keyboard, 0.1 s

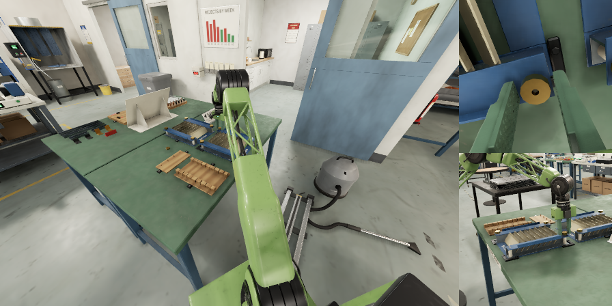R -75 574 1080, 0 100 0, -85 0 53, 36. Base. Camera 628, 0 60 80, 100 0 0

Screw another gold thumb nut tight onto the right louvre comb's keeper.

> q6 x36
